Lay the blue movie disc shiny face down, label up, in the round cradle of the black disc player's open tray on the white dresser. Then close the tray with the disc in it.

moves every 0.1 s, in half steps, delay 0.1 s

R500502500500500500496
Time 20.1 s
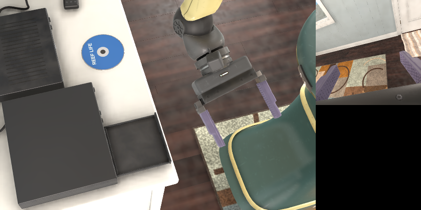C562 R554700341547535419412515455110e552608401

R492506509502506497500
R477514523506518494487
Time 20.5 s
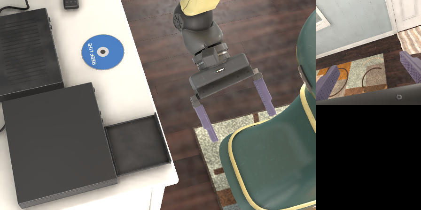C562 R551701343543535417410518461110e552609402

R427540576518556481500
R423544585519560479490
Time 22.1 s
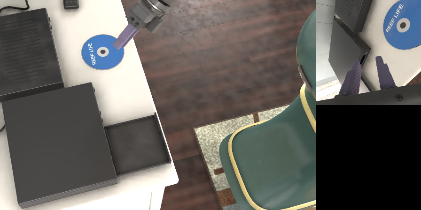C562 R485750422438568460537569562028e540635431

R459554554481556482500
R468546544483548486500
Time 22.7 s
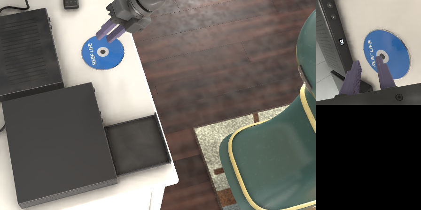C562 R475763435434572479568569524028e536648437

hold
R499502497500500500500
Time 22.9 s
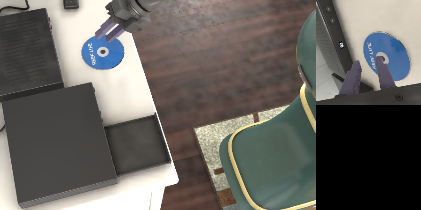C562 R474764436434572480569569521028e536649437

hold
R499504497
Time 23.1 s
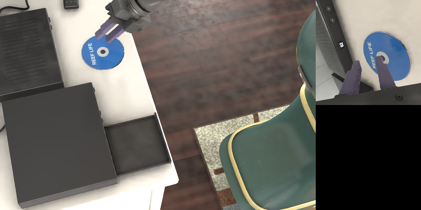C562 R474764436434572480569569521028e536649437

R492516490
R482528483
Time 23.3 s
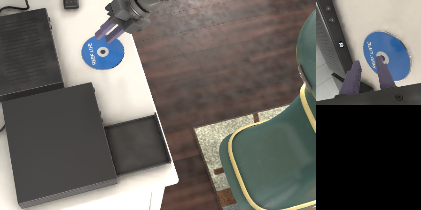C562 R474764435434572480569569521028e536649437

R479532478
R482530480
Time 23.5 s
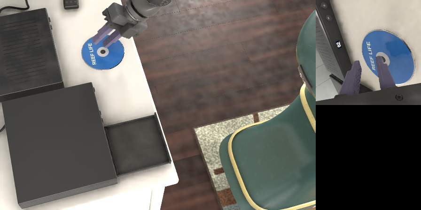C562 R472768433434572480569569521028e535652436

R487522487
R497516493
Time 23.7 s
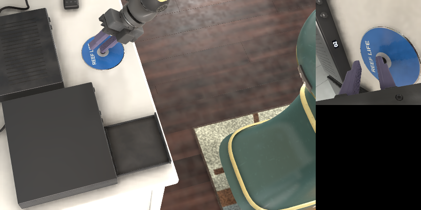C562 R470770431434572480569569521028e533655434

R513510502
R527508506
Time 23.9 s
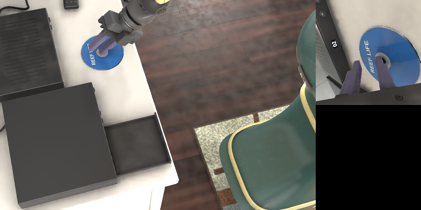C562 R470771431433572480569569521026e533656434

R542508514
R552508516
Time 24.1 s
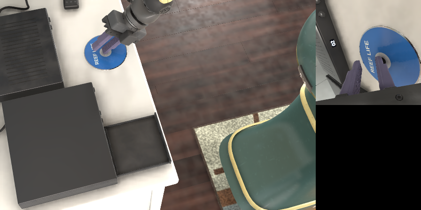C562 R472771431433572480569570521026e533655434

R556506516
R555506515
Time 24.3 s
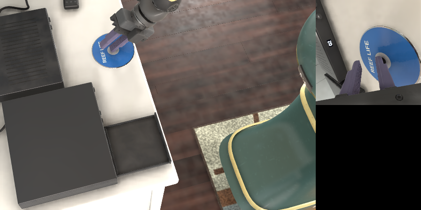C562 R479771433433572480569570521026e534654436

R544506513
R532506510
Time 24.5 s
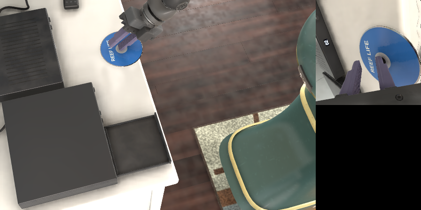C562 R484771435433572480569570521026e535653438

R518508505
hold
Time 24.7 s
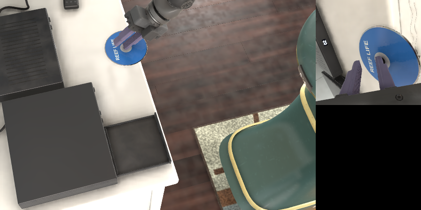C562 R487771436433572480569569521026e536653439

hold
R503504502500500500500
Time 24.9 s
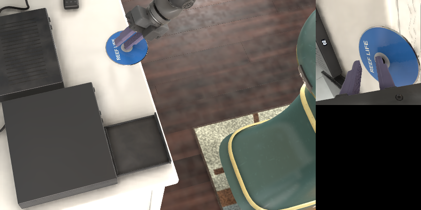C562 R487771436433572480569569521026e536653439

R503492502498500503500
R504482501496502509500
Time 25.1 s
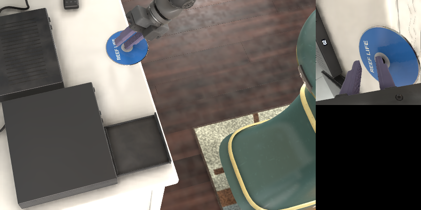C562 R487771436433572480569570521027e536653439

R513480502494502520500
R525484505491500528500
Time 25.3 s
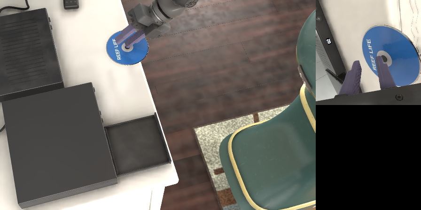C562 R488768436429568479565574519028e537652441

R537492510490500532500
R543498512491500535500
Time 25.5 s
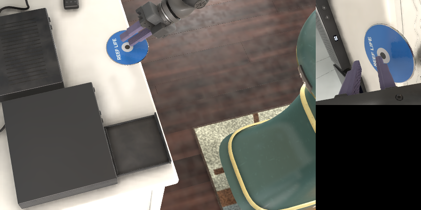C562 R491766437422559477557581516028e539654445

R548502511490500537500e527556560
R550502512488500535500e531562557
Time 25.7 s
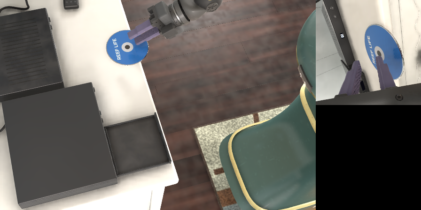C562 R496766438415547476545588513028e541660451

R547502513488500535500
R545502511490500537500
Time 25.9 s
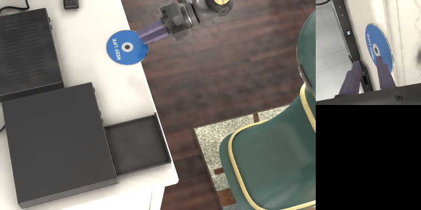C562 R502766440410535474533594509028e544668458

R538508509490500532500
R529518507492500526500
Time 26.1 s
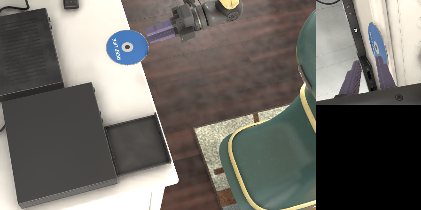C562 R506766441406522473521598506028e549676464

R515532506493498524500
R503542502493498522500
